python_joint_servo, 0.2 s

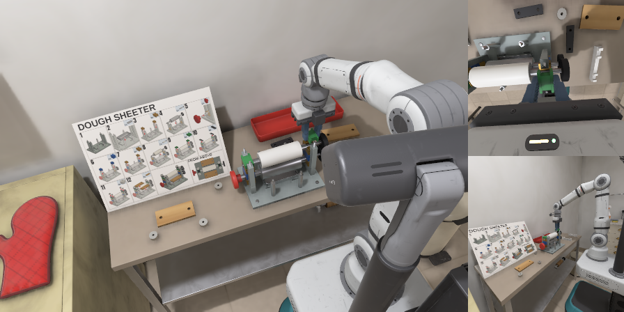R joints -2 -1 119 0 62 2, 436 16 927, 0 0 -100, 0 -100 0, 26. Torso joints 319. Base. Camera -227 367 1697, 65 -11 -75, -28 -95 -10
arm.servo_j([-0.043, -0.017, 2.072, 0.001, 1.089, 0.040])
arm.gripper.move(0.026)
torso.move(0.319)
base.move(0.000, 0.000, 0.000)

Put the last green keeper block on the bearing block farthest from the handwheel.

arm.servo_j([-0.043, -0.010, 2.086, -0.003, 1.067, 0.038])
arm.gripper.move(0.000)
